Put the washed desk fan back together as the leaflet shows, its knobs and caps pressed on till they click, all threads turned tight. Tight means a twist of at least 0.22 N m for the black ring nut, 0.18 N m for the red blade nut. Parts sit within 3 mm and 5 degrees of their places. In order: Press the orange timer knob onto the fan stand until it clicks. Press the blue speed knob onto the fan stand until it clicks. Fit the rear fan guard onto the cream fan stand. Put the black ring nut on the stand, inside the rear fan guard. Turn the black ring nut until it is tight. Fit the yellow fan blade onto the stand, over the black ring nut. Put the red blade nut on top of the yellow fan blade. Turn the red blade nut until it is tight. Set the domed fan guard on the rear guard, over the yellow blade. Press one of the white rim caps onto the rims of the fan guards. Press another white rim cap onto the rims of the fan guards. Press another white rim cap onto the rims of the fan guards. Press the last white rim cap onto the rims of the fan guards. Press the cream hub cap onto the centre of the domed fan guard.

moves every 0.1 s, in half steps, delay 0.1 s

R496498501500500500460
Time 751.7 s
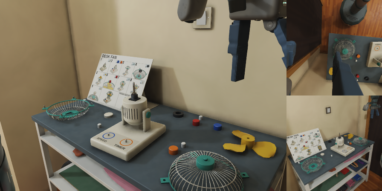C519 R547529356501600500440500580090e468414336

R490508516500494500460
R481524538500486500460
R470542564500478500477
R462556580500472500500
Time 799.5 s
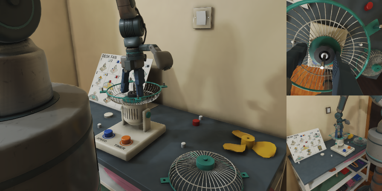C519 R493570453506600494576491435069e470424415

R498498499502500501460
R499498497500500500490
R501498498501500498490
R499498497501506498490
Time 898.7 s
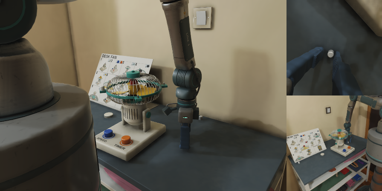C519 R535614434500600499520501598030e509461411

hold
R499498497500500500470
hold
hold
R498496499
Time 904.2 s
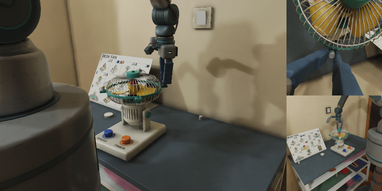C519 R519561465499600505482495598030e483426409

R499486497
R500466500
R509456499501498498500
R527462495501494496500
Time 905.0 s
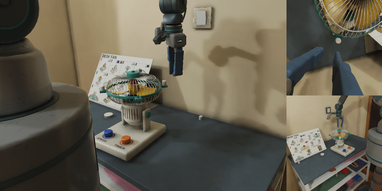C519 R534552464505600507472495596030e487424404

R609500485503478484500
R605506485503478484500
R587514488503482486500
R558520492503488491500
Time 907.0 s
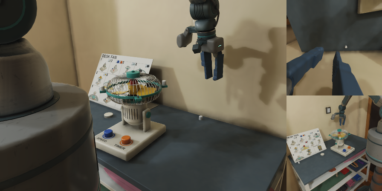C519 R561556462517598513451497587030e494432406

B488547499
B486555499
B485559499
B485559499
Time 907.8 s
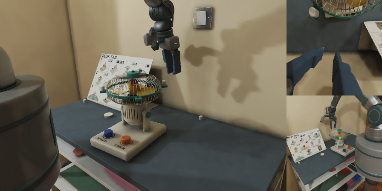C519 R525556492517598512452498588030e458432435

B495519500
hold
hold
hold
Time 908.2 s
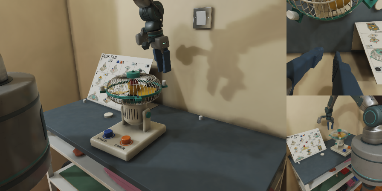C519 R520556496517598512452498588030e455433438

hold
hold
hold
hold
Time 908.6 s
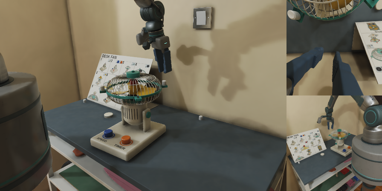C519 R520556496517598512452498588030e454432438

R523514495501494496500
R549534494503488492500
R575552492505484491500
R587562492508480490500
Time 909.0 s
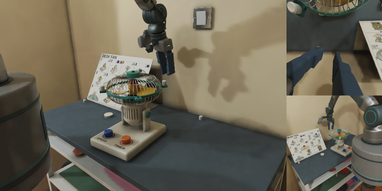C519 R527561495520597514447498585030e460440438

R592570492508480488500
R590572491508480488500
R585574492508480488500
R581580492508482488500
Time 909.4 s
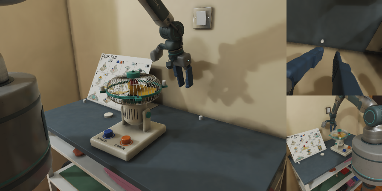C519 R547577494524595523434499575030e473459436

R570588495508484490500
R556594496505486491500
R535584497505492493500
R516566497504496495500
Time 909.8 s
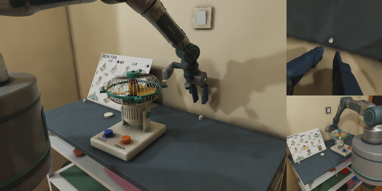C519 R562597493526592529426500567030e480483434

R503534499
R498510499
hold
hold
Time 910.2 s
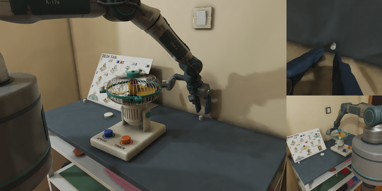C519 R563604493527591530425500566030e480488434

hold
hold
R496496501
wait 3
R499500502
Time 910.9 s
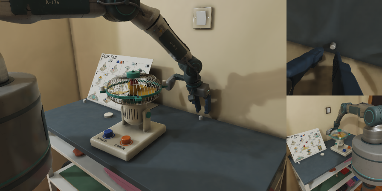C519 R563604493527591530425500566030e480487434

R501506503
R499516502
R498524499
R496528499
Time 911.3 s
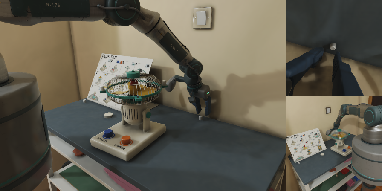C519 R563608494527591530425500566030e480492434

R498522499
R496512499
hold
hold
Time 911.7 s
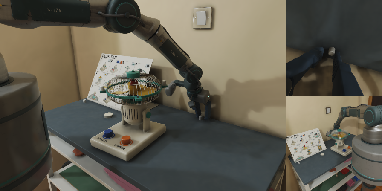C519 R563612494527591530425500566030e480496434

hold
R497498497500500500470
hold
hold
hold
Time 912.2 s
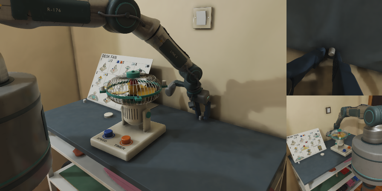C519 R564612494527591530425500566016e480496434

hold
hold
R496490499
R496466501
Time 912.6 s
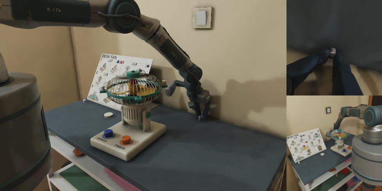C519 R563611494527591530425500566015e480496434

R491434501
R472408501500496500500
R451396502501492503500
R431394504501486503500
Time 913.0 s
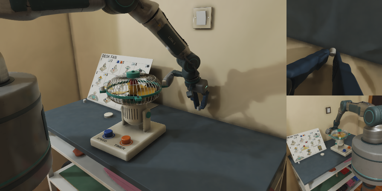C519 R558594494527591532423500564015e478474434

R418398505501478503500
R409406506501472504500
R403412506501466504500
R397418504501460504500
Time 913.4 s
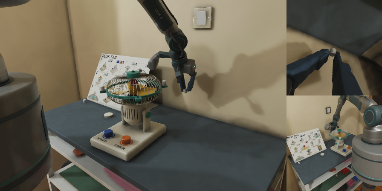C519 R539574495519591537412499548015e470449433

R391424502501458504500
R388432499501456504500
R383438495500456506500
R380446492500456506500
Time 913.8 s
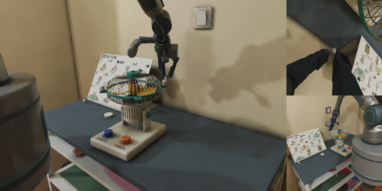C519 R516559495505591541402497518015e460431430

R377452489501456504500
R376460485501460504500
R381468482499466504500
R405482482499476504500
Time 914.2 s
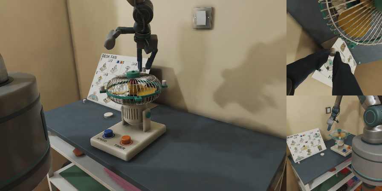C519 R490551492491591540401495490015e448419427

R435492486499486504500
R465498492499492504500
R482498496
hold
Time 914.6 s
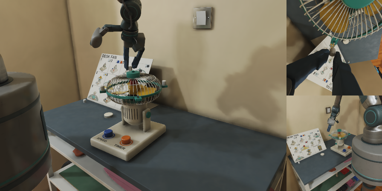C519 R480550490487591539402493483015e445416427

hold
hold
R499498497
hold
R499500496
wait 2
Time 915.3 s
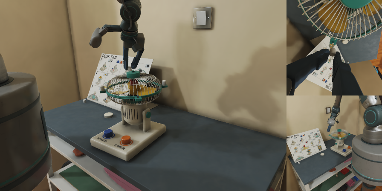C519 R480550490487591539402493483015e445416427

hold
R501508498
R503518499
R503526499
R501528498
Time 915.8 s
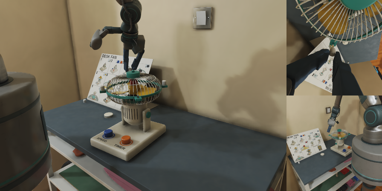C519 R481553490487591539402493483015e447418428

R499526497
R498520499
R496520499
R498526499
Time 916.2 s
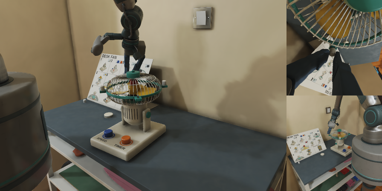C519 R481558490487591539402493483015e449421430

R499526502
R497520501
R497522501
hold
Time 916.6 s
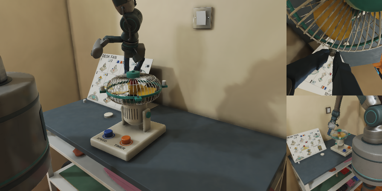C519 R481560490488591539402494483015e450422431

R498516499
R498508499
R499498497
R499492496
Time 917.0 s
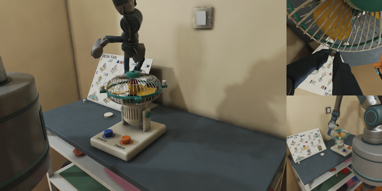C519 R481560490487591538402493483015e450422431

R499490496
hold
hold
R499490496503500499515
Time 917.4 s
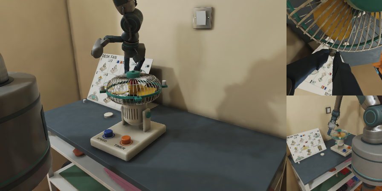C519 R481560490487591539402493483015e450422431

hold
R499490496500500500500
hold
R501496498
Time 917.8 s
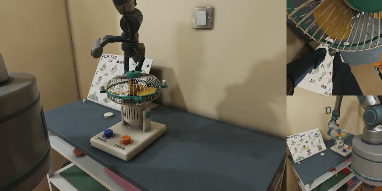C519 R481559490487591539402493483030e449421430

hold
R498486499
R496466499
R485460507498502499500
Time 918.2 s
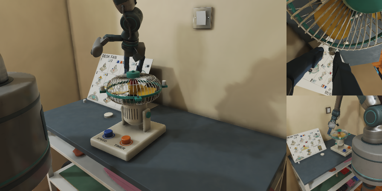C519 R481557490487591539402493483030e448419429

R466474524494508498500
R446494547492514497500
R426512566489520496500
R415526574486524497500
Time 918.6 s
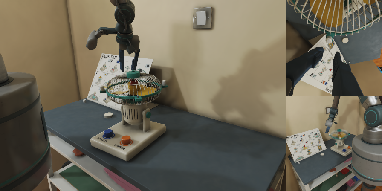C519 R472553497491593536401494491030e439417435

R412532577488524498500
R414536576488524498500
R415536574487526500500
R415538574487526500500
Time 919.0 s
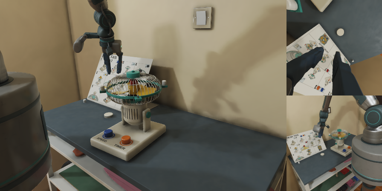C519 R453561515499596527401496510030e427423450

R415540574489526501500
R416544572489524502500
R416546570489524502500
R418546571489526502500
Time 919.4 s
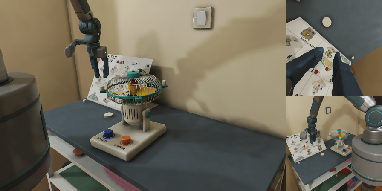C519 R435571532502599516404498528030e415436465

R418550571489524502500
R419554569490524505500
R421560568492524506500
R425568563492522504500
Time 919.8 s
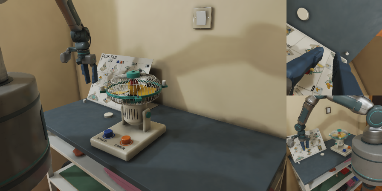C519 R417583548503600506411499546030e405456477

R432578555492518504500
R447580543494514504500
R470576526499510504500
R486554510
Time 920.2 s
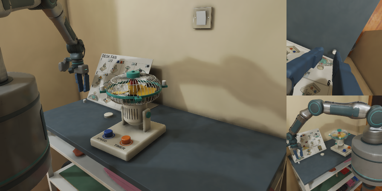C519 R404600560501600499418501557030e399482483

R496522501
R501500498
hold
hold
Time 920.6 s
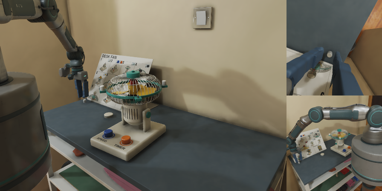C519 R403606561500600500419500558030e398485483

hold
hold
R501494496
hold
hold
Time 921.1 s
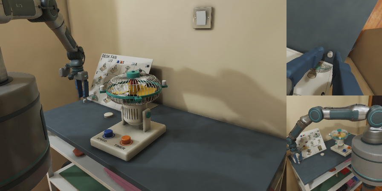C519 R403606561500600500419500558030e399485483

hold
R502502501
R504510501
R503520499
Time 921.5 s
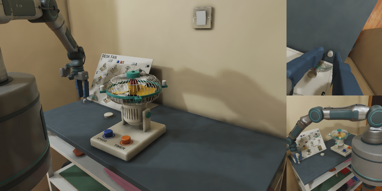C519 R403607562500600500419500558030e399487483

R501526498
R499526497500500500500
R499522496
R499512496
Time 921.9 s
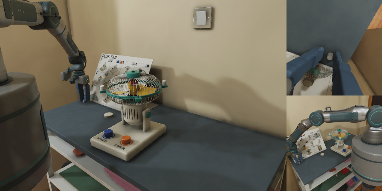C519 R404613562500600500419500558030e399494483

hold
hold
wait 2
R499496497500500500470
hold
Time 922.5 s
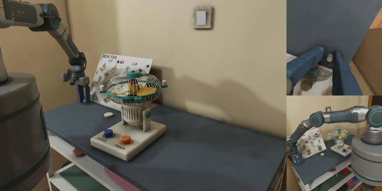C519 R404614562500600500419500558030e399495483

hold
hold
hold
hold
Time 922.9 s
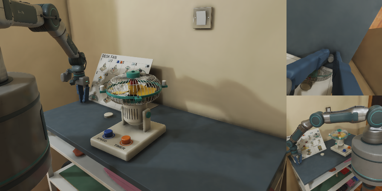C519 R403614562500600500419500558015e399495483

R501490496
R502466494
R503436491
R514412471
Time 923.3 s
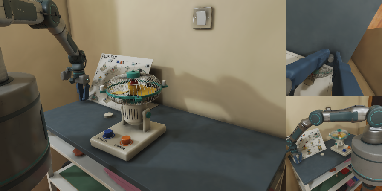C519 R404607561500600500419500558015e399487483

R528402448499498502500
R543404430499496502500
R551412420497494501500
R554420413497492501500
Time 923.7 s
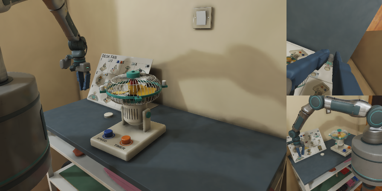C519 R412587548499600501417499556015e405458478

R556426407498490499500
R557432403498488499500
R559434404497486501500
R561438403499486502500
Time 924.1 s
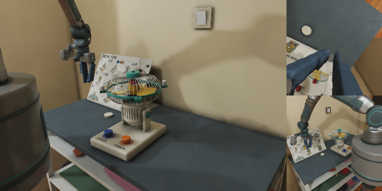C519 R425573528499600502412498548015e412437466

R561440403499484502500
R562442401497482501500
R563444399497482501500
R563448399498482499500
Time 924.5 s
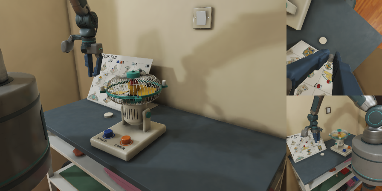C519 R438560507497600502407497536015e419421451

R563450399498482499500
R565452398497480501500
R567456398499478502500
R568458396499478502500
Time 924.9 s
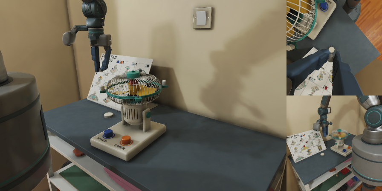C519 R452550486496600502402496522015e425410435

R568462396497478501500
R570466395498480499500
R570470395498480499500
R571476393497478501500
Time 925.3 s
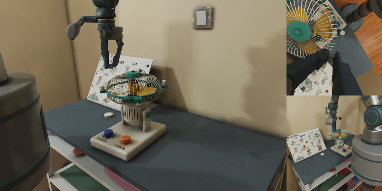C519 R467543463495600502400495506015e430404420

R573484394497478501500
R573492394497480501500
R573502394498480499500
R571518400498482499500
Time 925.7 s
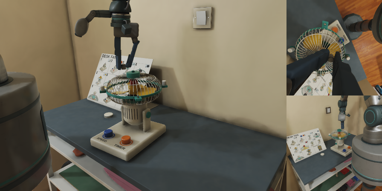C519 R482542441494600501401494490015e437403409

R563532410498486499500
R545540437498492499500
R525540464498496499500
R510528484
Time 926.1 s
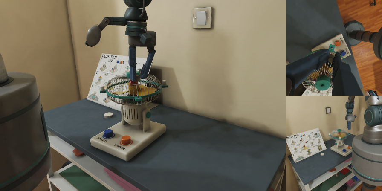C519 R493550427493600500402493483015e447408405

R504514495498498499500
hold
hold
hold
hold
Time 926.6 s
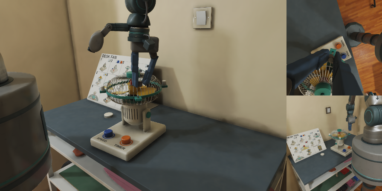C519 R494552426493600499402493483015e449409405

hold
R496500501
hold
R496498501
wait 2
R490500499
R486504497
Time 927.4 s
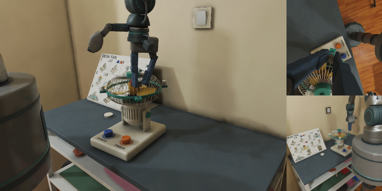C519 R493552426493600499402493483015e449409406

R488510498
R494516498
R498524499
R498528499
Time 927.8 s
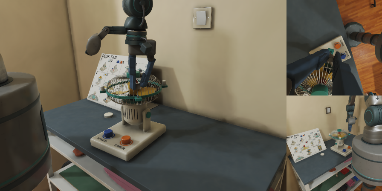C519 R491555426493600499402493483015e451411407

R498524499
R496520499
R498518499
R498520499
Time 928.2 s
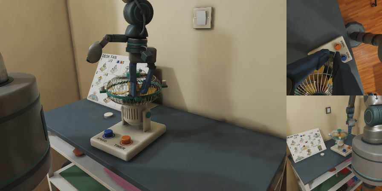C519 R492561426493600499402493483015e454414408

R498518499
R496520499
R496522499
hold
